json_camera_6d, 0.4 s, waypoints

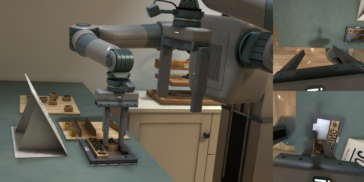R -74 160 1342, -9 97 20, -95 -2 -32, 38. L 97 18 978, -9 97 20, -46 -22 86, 128. Base. Camera 467, 9 -98 -20
{"right": {"position": [-0.074, 0.160, 1.342], "rotation": [0.309, 0.222, -0.925, -0.947, -0.019, -0.321], "gripper": 0.038}, "left": {"position": [0.097, 0.018, 0.978], "rotation": [-0.881, 0.017, -0.472, -0.464, -0.222, 0.858], "gripper": 0.128}, "base": [0.000, 0.000, 0.000]}

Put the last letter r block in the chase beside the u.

{"right": {"position": [-0.089, 0.122, 1.372], "rotation": [0.264, 0.221, -0.939, -0.960, -0.029, -0.277], "gripper": 0.046}, "left": {"position": [0.097, 0.019, 0.978], "rotation": [-0.881, 0.017, -0.472, -0.464, -0.222, 0.858], "gripper": 0.128}, "base": [0.000, 0.000, -0.001]}
